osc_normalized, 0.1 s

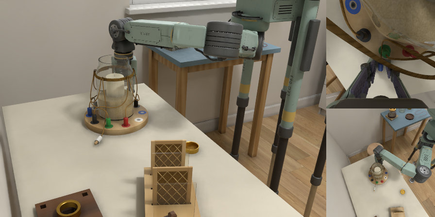R 666 -75 22, 0 -1 -100, 98 -21 0, 26. Base. Camera 965 988 522, -35 -83 -44, -92 38 2

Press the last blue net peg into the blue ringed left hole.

[0.004, 0.003, -0.004, 0.000, 0.000, 0.000, 0.79, 0.000, 0.000, 0.000]
